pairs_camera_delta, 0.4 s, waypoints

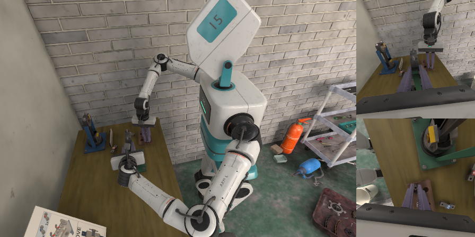R -189 128 1105, 2 79 61, -99 -5 10, 13. L -238 132 880, -23 -27 94, 97 -17 19, 23. Base. Camera 1648, -2 -79 -61

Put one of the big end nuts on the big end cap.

R: position x=-2 y=-75 z=-117 rotation rx=-1.9 ry=-21.4 rz=-10.2 grip=-13 | L: position x=+0 y=+0 z=+1 rotation rx=-0.1 ry=+0.2 rz=-0.1 grip=-23 | base forward=+0 left=+0 turn_left=+0.0
